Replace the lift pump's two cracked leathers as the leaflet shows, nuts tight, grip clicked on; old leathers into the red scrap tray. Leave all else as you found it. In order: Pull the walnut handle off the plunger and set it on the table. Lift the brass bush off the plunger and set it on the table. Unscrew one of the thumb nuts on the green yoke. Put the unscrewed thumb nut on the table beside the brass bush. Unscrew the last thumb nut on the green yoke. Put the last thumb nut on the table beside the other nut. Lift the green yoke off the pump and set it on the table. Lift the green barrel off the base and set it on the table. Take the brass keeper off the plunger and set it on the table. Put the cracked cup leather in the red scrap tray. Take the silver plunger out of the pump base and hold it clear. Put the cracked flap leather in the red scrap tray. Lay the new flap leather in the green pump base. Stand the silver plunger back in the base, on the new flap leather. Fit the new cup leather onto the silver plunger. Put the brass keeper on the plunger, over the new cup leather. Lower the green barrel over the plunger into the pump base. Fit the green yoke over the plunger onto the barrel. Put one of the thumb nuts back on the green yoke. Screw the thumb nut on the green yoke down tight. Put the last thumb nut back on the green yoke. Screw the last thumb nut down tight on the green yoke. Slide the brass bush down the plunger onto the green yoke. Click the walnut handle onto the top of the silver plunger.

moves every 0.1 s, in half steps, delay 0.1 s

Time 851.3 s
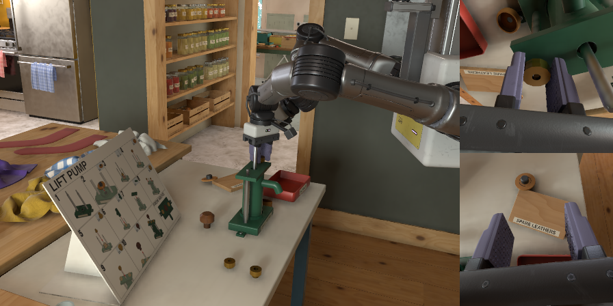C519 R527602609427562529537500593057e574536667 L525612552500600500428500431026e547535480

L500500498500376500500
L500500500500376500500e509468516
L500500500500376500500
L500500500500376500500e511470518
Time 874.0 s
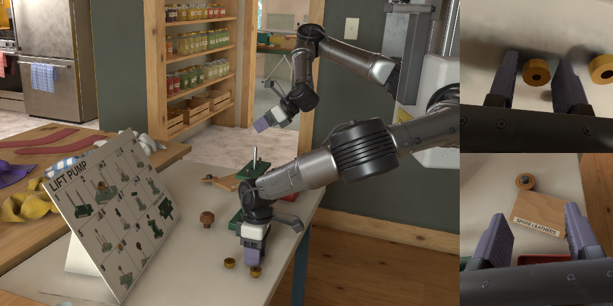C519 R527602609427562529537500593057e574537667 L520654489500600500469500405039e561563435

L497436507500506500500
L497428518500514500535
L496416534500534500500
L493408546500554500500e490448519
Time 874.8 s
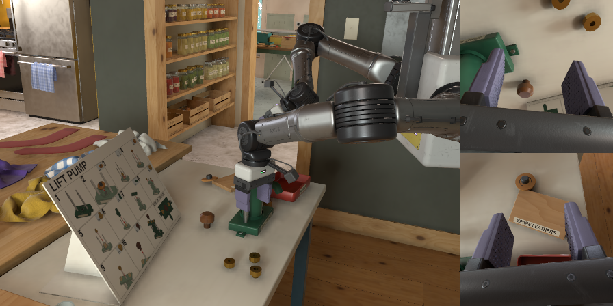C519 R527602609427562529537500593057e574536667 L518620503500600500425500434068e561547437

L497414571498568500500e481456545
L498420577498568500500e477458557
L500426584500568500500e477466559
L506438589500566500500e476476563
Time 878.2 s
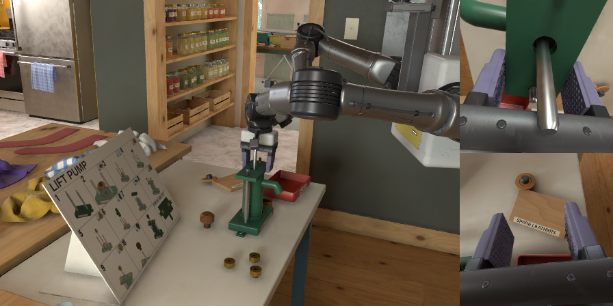C519 R527602609427562529537500593057e574536667 L524617548500600500407500537060e546546473

L500460500
L498426500
L498406500e511450496
L498404500e513446494
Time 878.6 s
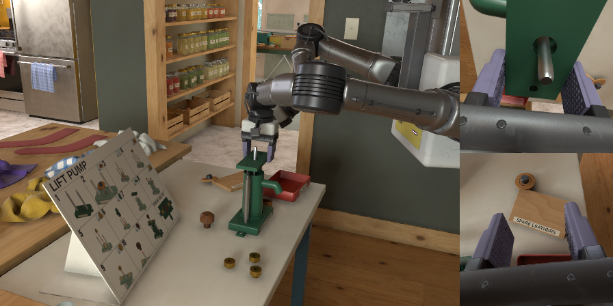C519 R527602609427562529537500593057e574536667 L524606548500600500407500537060e546543472

L498420498e513456494
L491446484500502500500e511474486
L480468466e508490477
L465490440500508500500e510504457
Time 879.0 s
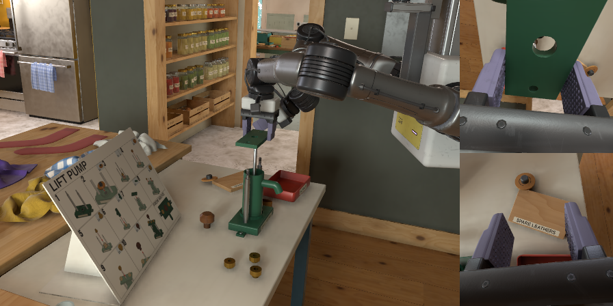C519 R527602609427562529537500593057e574536667 L522592546500600500407500538060e549534470

L454508420498516500500e512514445
L452530411498520500500e511528443
L455546414498520502500e510534447
L460560421500520502500e509538453
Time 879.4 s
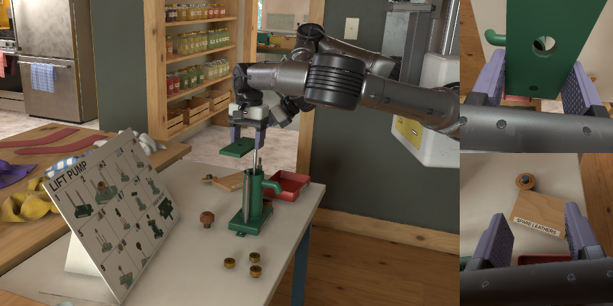C519 R527602609427562529537500593057e574536667 L513595530500600500412500548060e551537460

L463570426500522500500e507542461
L468578435500522500500e506544469
L471584439498522502500e505546474
L475590448498522502500e504548480
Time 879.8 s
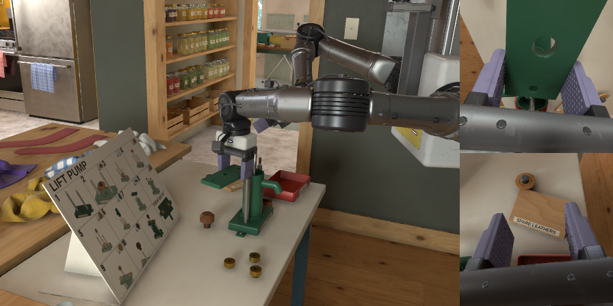C519 R527602609427562529537500593057e574536667 L506611515501600501421500561060e553546451

L478594453500522502500e500550488
L484598458500520500500
L485598462500520502500
L489600471498516502500
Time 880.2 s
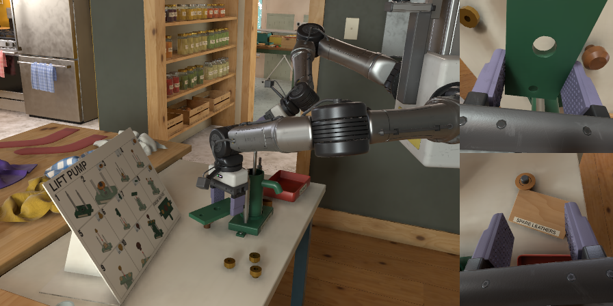C519 R527602609427562529537500593057e574536667 L502631506501600501432500573060e553557448

L492596480498510502500e496550511
L496582489e498540512
L497560495e495532513
L498536500e499520508
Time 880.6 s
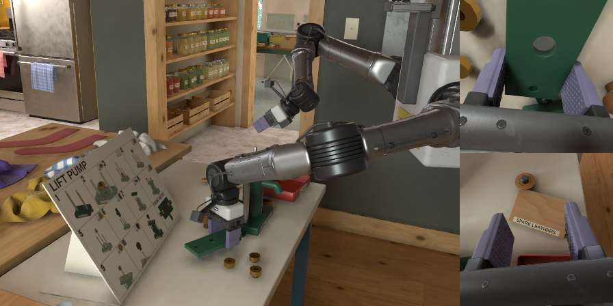C519 R527602609427562529537500593057e574536667 L500650502500600500437500577060e553568449

L498520500e497512507
L500506502
hold
hold
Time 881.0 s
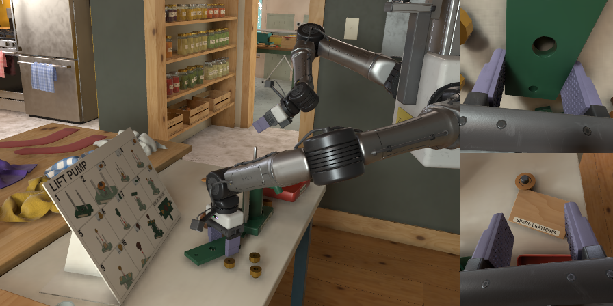C519 R527602609427562529537500593057e574536667 L500655502500600500436500577060e552571451

hold
L498500500500500500514
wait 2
L500500500
hold
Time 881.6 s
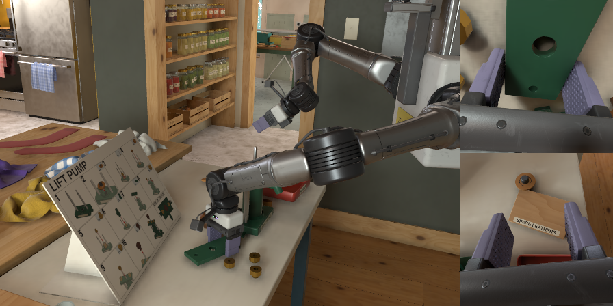C519 R527602609427562529537500593057e574536667 L500655502500600500436500577068e552571451

hold
hold
hold
L500476500
L502452500500502500492
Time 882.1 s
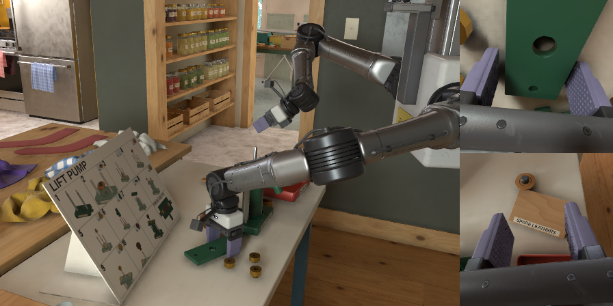C519 R527602609427562529537500593057e574536667 L500654502500600500436500577074e552571451

L506438499497506504500
L515440499494510509500
L522446502489516514500e508452481
L526454503486522520500
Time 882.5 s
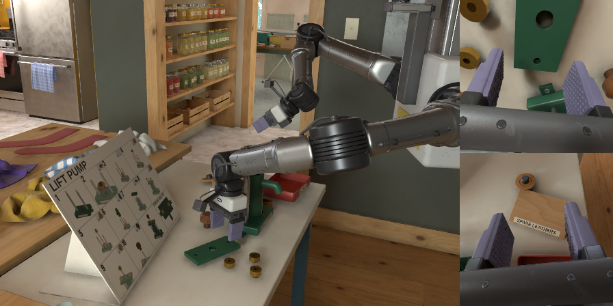C519 R527602609427562529537500593057e574536667 L502642502495600497441499580066e554565447

L526456505486526522500
L529460506487528524500
L531460510487528524500
L530462512489528526500
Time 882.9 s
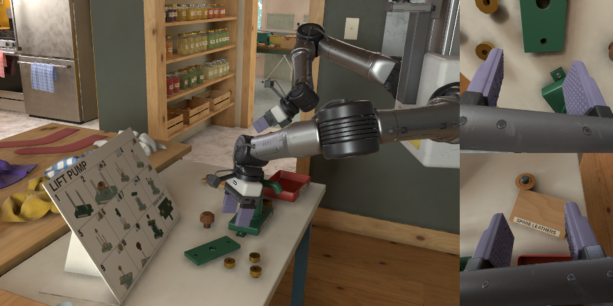C519 R527602609427562529537500593057e574536667 L508633503477597490457499590066e556556443

L530460516491528527500
L531462518491526527500
L533464520493526527500
L532466524495528528500
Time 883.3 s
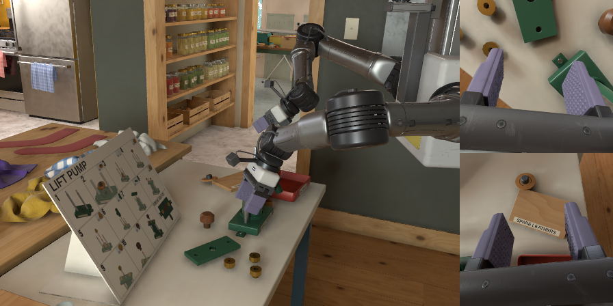C519 R527602609427562529537500593057e574536667 L514625506457589489476500597066e558550440

L531466528495528526500
L529468530497526526500e502486502
L528470534499526528500
L529472538499528528500
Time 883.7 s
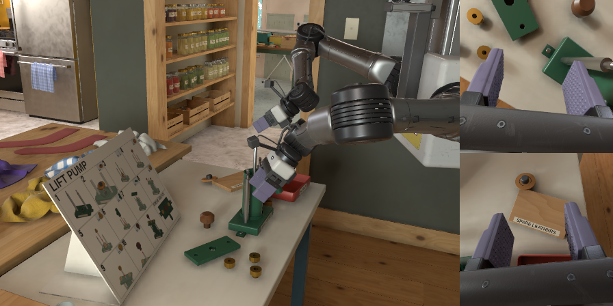C519 R527602609427562529537500593057e574536667 L521618512438579498496500600066e559547439

L529476542501528529500
L526478546503528529500
L523480549505528527500
L521482551505528527500
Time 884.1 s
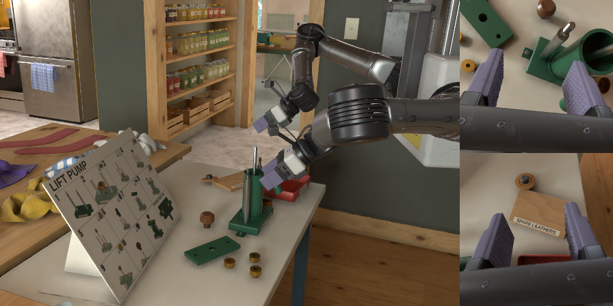C519 R527602609427562529537500593057e574536667 L527613521424564512516500599066e558548441

L516486554507526526500
L510492555508524524500
L502498553507518518500
L491508547504512511500e479512535
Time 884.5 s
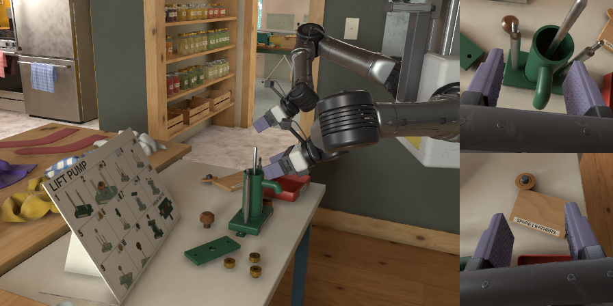C519 R527602609427562529537500593057e574536667 L530610532418549529534500594066e555552445

L473514536503506507500
L461522525
L456524518
L460522517
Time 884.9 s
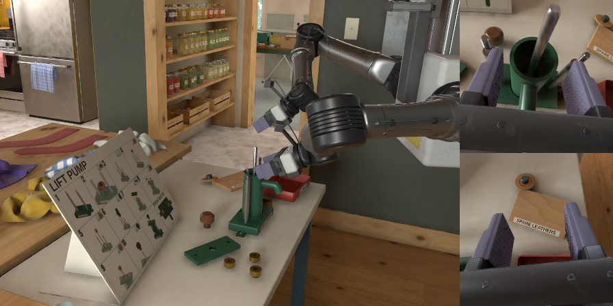C519 R527602609427562529537500593057e574536667 L524614539417545533537500593066e552555451

L467518512
L478512508
L487506504
hold
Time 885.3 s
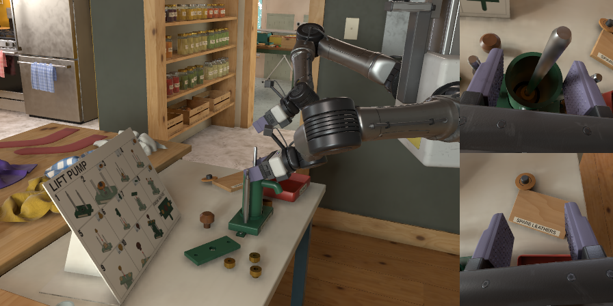C519 R527602609427562529537500593057e574536667 L518617541417545533537500593066e550557454

hold
L502500500
L500500500500500500460
L500500500500500500460
L500500498500500500460
L500500498
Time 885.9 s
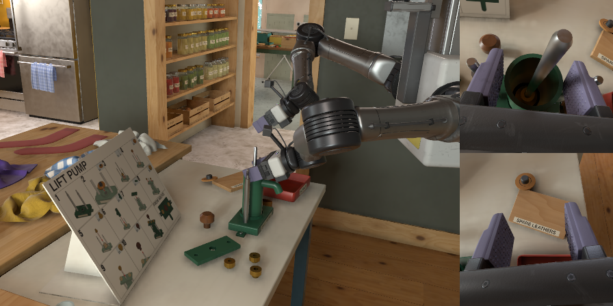C519 R527602609427562529537500593057e574536667 L517617542417545533537500593066e550558454

L500500500500500500460
L500500500500500500490
L500500500500500500490
L500500500500500500490
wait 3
L500484500
L500466500
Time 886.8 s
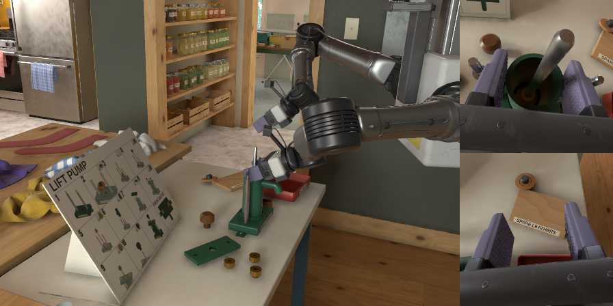C519 R527602609427562529537500593057e574536667 L517617541417545533537500593058e550558454

L498434500
L498412500
L498398500e516422489
L498398500e520420492
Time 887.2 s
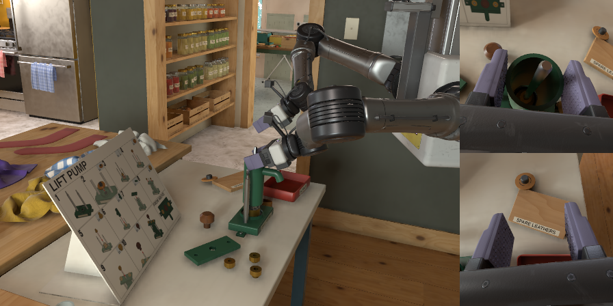C519 R527602609427562529537500593057e574536667 L518605541418546533537500593058e552549452

L500396500e524422490
L500396500
L498396502
L498398500
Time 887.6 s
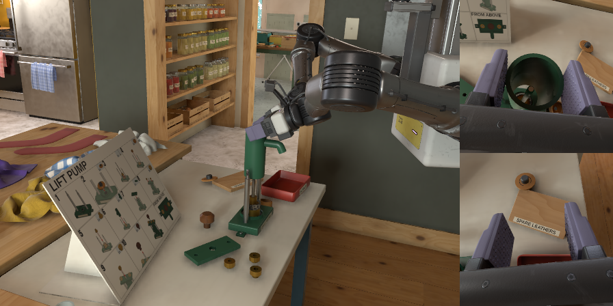C519 R527602609427562529537500593057e574536667 L518584541418546533537500593058e557533450

L498404500
L498414500
L488438498
L475462491
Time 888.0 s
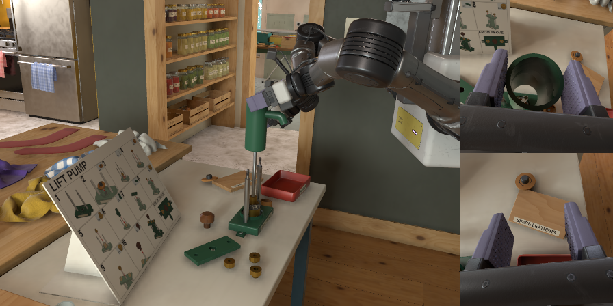C519 R527602609427562529537500593057e574536667 L517565541418546533537499593058e563521447

L455496481
L436520474e496522487
L427544468e490536486
L425558465e486546487
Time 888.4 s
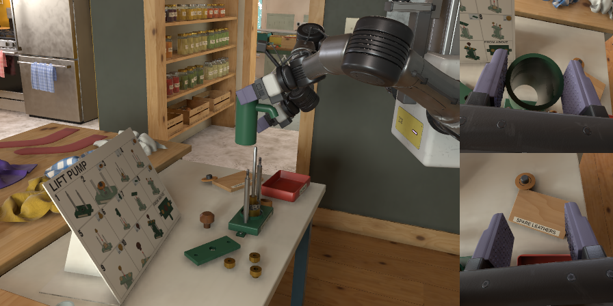C519 R527602609427562529537500593057e574536667 L509563538417545533537499593058e564521445

L430572462498500500500e484554487
L436576461e486556487
L442580461e488558488
L446584461e488560490
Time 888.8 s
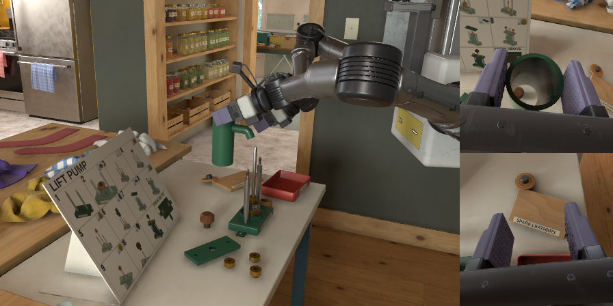C519 R527602609427562529537500593057e574536667 L494576531417545533537500593058e561532442

L453588460e490560490
L458590462
L467592461
L474594465
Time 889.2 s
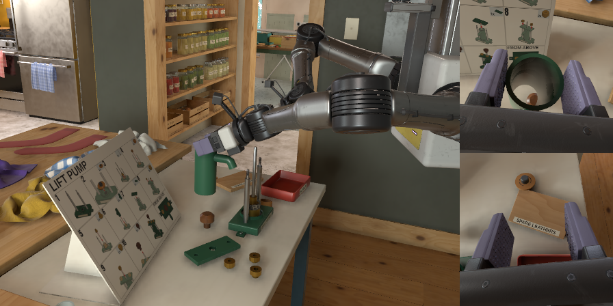C519 R527602609427562529537500593057e574536667 L483595523417545533537500593058e559545440

L482596468
L489594473
L495580483
L501560494
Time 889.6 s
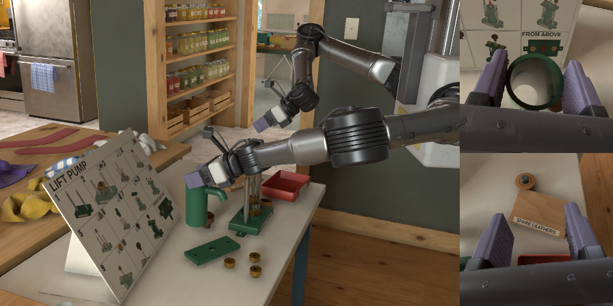C519 R527602609427562529537500593057e574536667 L479614516417545533537500593058e559560439

L502534500
L500520500
hold
hold
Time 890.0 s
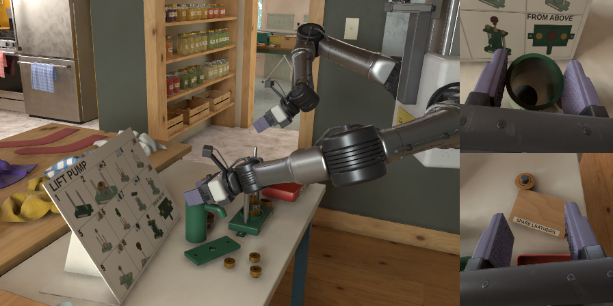C519 R527602609427562529537500593057e574536667 L479624515417545533537500593058e558567439

L500500500
hold
L500502500500500500510
L500502500500500500508
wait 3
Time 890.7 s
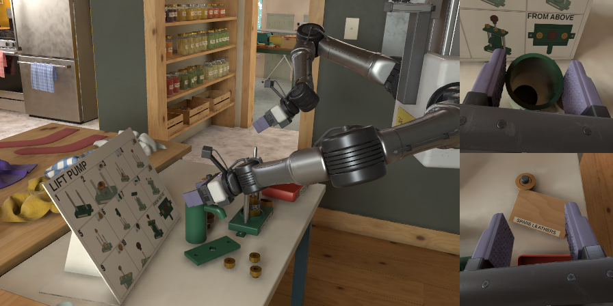C519 R527602609427562529537500593057e574536667 L479624515417545533537500593065e558567439

hold
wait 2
L513482494
L526464491
L533452486
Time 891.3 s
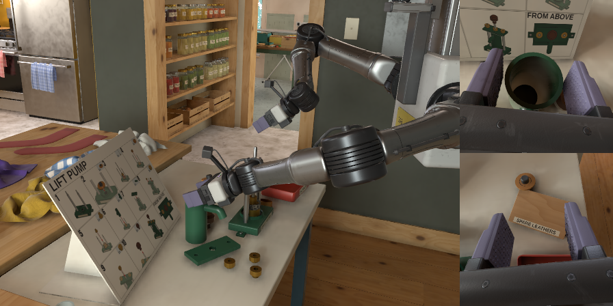C519 R527602609427562529537500593057e574536667 L480623515417545533537500593066e559566438

L539456485500500500469
L558466485
L580480485
L597498492e534500458
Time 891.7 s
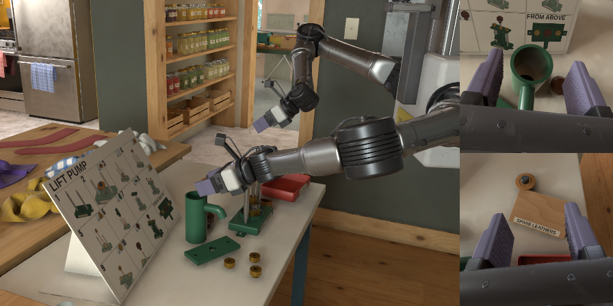C519 R527602609427562529537500593057e574536667 L489614512417545533537500593066e564560431

L606510502e528508471
L604520520
L599528535
L590534552
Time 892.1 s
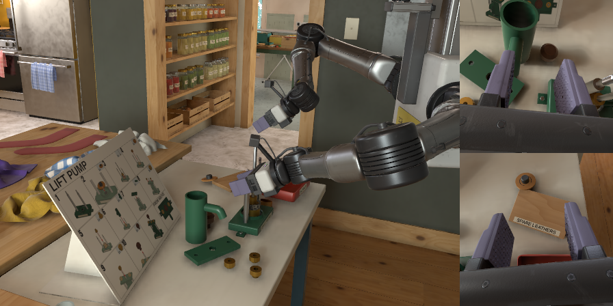C519 R527602609427562529537500593057e574536667 L510615512417545533537500593040e570562425

L579536564
L562540579
L545540586
L520536577e453540579
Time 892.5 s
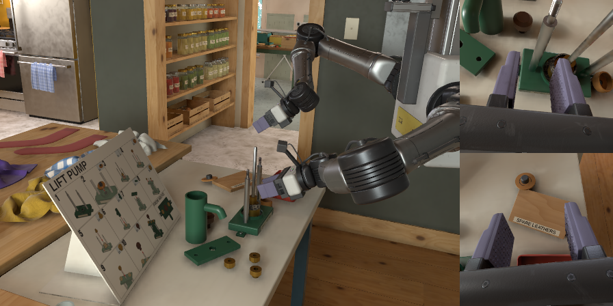C519 R527602609427562529537500593057e574536667 L527623524417545533537500593035e564572433

L497530560
L474526538
L463526524
L458524516
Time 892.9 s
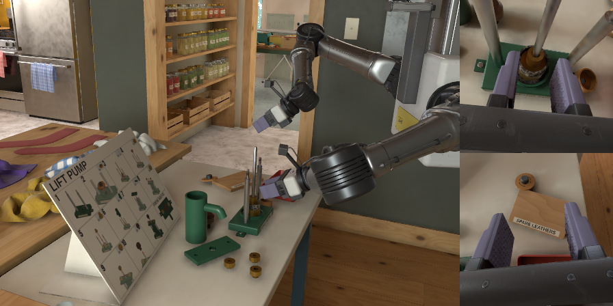C519 R527602609427562529537500593057e574536667 L527629538417545533537500593035e556579447

L460522517
L467518512
L476512508
L489506504
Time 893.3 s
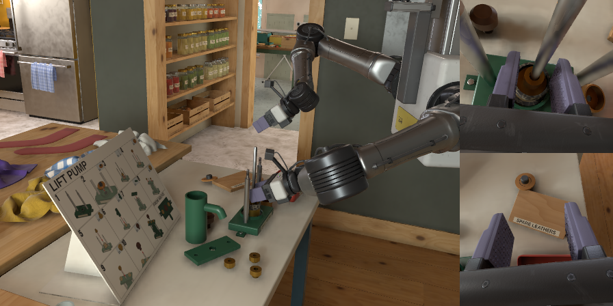C519 R527602609427562529537500593057e574536667 L519634541417545533537500593035e554580451

hold
hold
hold
L500500498500500500465
hold
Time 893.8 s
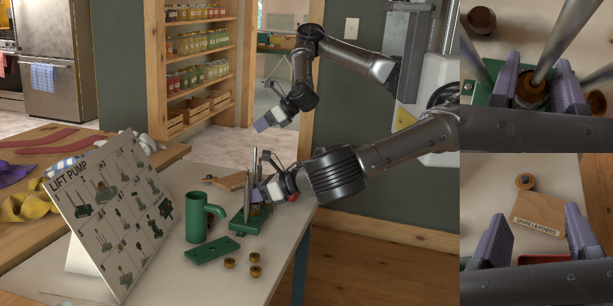C519 R527602609427562529537500593057e574536667 L517635542417545533537500593035e554581451

hold
hold
hold
hold
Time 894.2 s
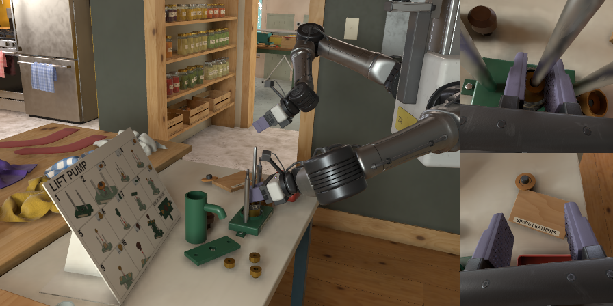C519 R527602609427562529537500593057e574536667 L518635541417545533537500593021e554581451

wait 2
L500486500
L500470500
L500446500
L500426500e493446495
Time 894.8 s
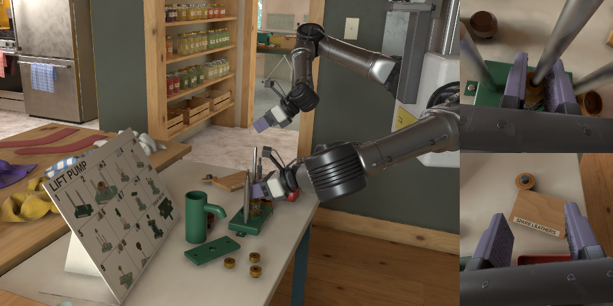C519 R527602609427562529537500593057e574536667 L518631541417546533537500593021e554579451

L500412500
L498408500
L498408500
L500408500
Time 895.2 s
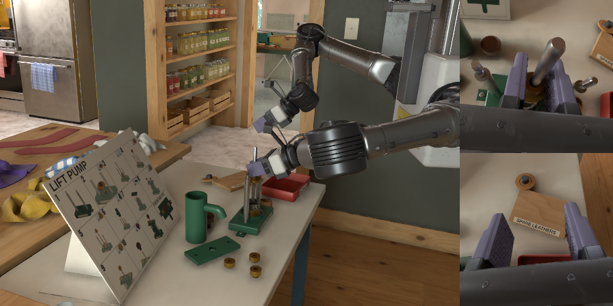C519 R527602609427562529537500593057e574536667 L518613541417546533537500593021e553567449

L500406500
L500408500
L500416500
R503502496 L500430498
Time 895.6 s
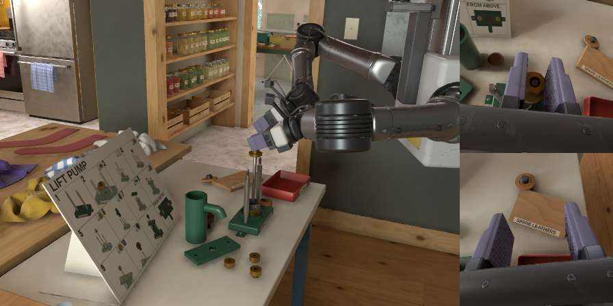C519 R527602609427562529537500593057e574536667 L518594541417546533537500593021e554554447

R510510481 L502452488
R520520461500500502500 L506476471
R527532432501500504500 L509506443e534500449
R531540412501500506500 L513532423
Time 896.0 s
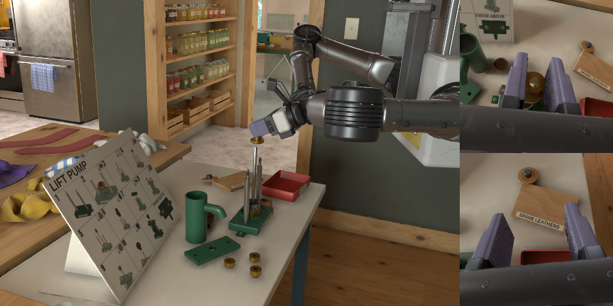C519 R530605604426561529537500593057e571538664 L518585537417545533537500593021e557548443

R529544400503500507500 L512558417
R525542399503500507500 L509574422
R519542398503500507500e445546371 L507586432
R514540397502500509500e457548374 L503590440
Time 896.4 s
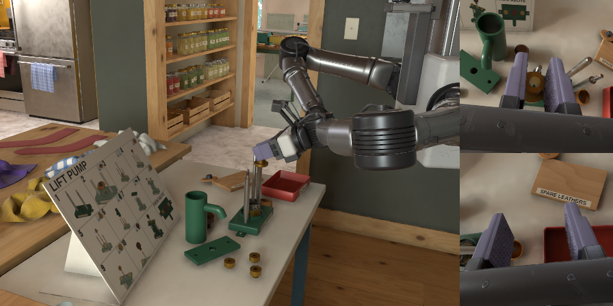C519 R535614583423557530537500593057e557547642 L520598521417545533537500593021e567555428

R508540396504500509500 L500596445
R504540395502500509500 L499600453
R497538396502500509500 L499604461
R489538396502500509500 L498604469e515552495
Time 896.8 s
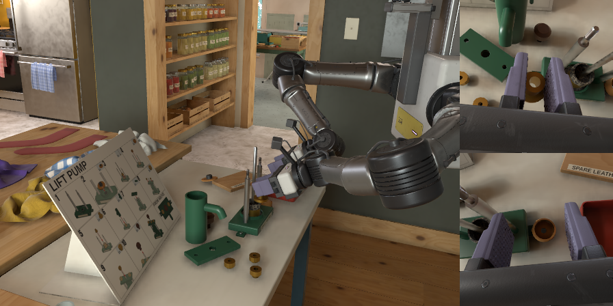C519 R537622561420551532537500593057e549557616 L520618510417545533537500593021e575567420

R481538399503500507500 L497604475e507550503
R475538406503498507500 L495602483
R469534429503498505500 L498586489
R465528459 L500564498
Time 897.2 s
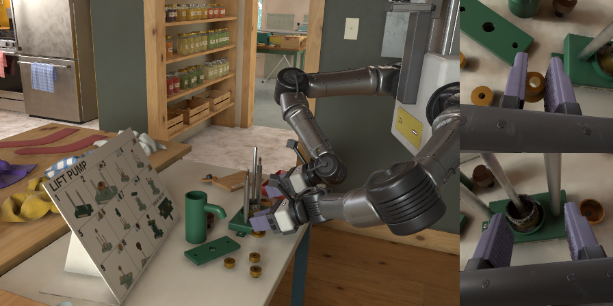C519 R533630541418546533537500593057e550567595 L520640505417545533537500593021e577578420

R457526490 L500540500
R453524509 L500522502
R454524520 L500508500
R458522518 L500502500
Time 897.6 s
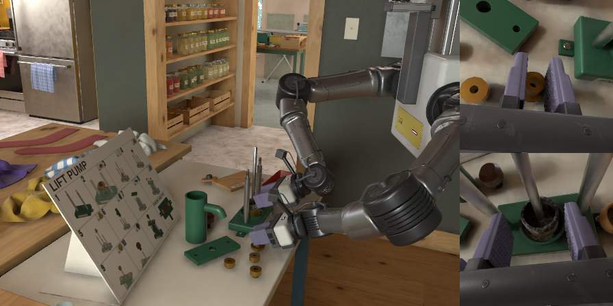C519 R524635539417545533537500593057e551570591 L520648505417545533537500593021e577584422

R467518514
R478512510
R489506506
hold
